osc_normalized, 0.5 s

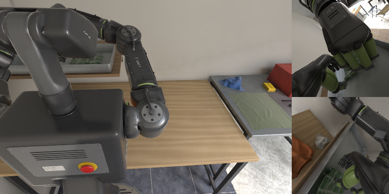R 482 163 416, 32 -29 -90, 10 96 -27, 41, tips 15 19 125, 21 75 126, 4 75 125, -13 76 122, -28 78 110. L 581 168 418, 25 -28 -93, 6 96 -27, 42, tips 15 -18 124, 21 -76 125, 4 -76 126, -12 -76 122, -28 -78 109. Base. Camera -263 -178 777, 76 -6 -65, -6 -100 1

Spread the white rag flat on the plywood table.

[-0.058, -0.012, 0.281, 0.236, 0.000, 0.084, 0.08, 0.000, 0.000, 0.000, 0.000, 0.000, 0.000, 0.000, 0.000, 0.000, 0.000, 0.000, 0.000, 0.000, 0.000, 0.000, -0.032, -0.011, 0.284, 0.237, -0.002, 0.063, 0.07, 0.000, 0.000, 0.000, 0.000, 0.000, 0.000, 0.000, 0.000, 0.000, 0.000, 0.000, 0.000, 0.000, 0.000, 0.000, 0.000, 0.000, 0.000]
